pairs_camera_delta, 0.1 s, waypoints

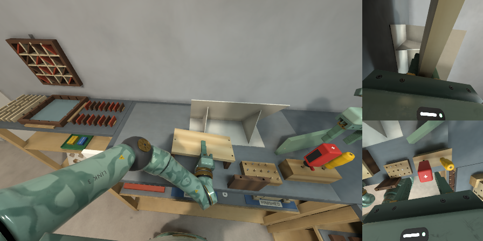R 523 63 432, 0 69 72, 100 6 -5, 60. L 99 114 604, 8 -71 69, 15 -68 -72, 18. Base. Head 5 46. Camera 625, 0 -70 -72

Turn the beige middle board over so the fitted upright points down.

R: position x=+0 y=+0 z=+0 | L: position x=-1 y=+5 z=+5 rotation rx=+0.2 ry=+0.0 rz=+0.0 grip=-18 | base forward=+0 left=+0 turn_left=+0.0 | head pan=-0.4 tilt=+0.0
